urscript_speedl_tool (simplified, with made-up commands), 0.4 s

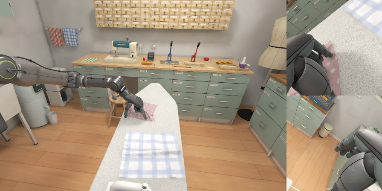R 51 -99 208, 0 100 0, 99 0 -14, 114, tips 18 -13 147, 25 124 148, 5 125 149, -15 125 145, -33 123 122. L -43 575 764, 1 100 0, -99 1 12, 79, tips 18 10 147, 19 -123 148, 7 -52 88, -12 -48 79, -26 -46 71. Camera 1469, 0 48 88, 100 -1 0

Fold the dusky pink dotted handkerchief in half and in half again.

right: speedl(in_tool([0.000, 0.002, 0.000, 0.00, 0.00, 0.00]), a=5)
right: rq_move(0)
right: set_thumb([0.000, 0.000, 0.000])
right: set_index([0.000, 0.000, 0.000])
right: set_middle([0.000, 0.000, 0.000])
right: set_ring([0.000, 0.000, 0.000])
right: set_little([0.000, 0.000, 0.000])
left: speedl(in_tool([-0.054, 0.011, -0.081, -0.02, 0.02, 0.02]), a=5)
left: rq_move(74)
left: set_thumb([-0.003, 0.010, 0.001])
left: set_index([-0.007, 0.006, 0.003])
left: set_middle([0.000, 0.000, 0.000])
left: set_ring([0.000, 0.000, 0.000])
left: set_little([0.000, 0.000, 0.000])
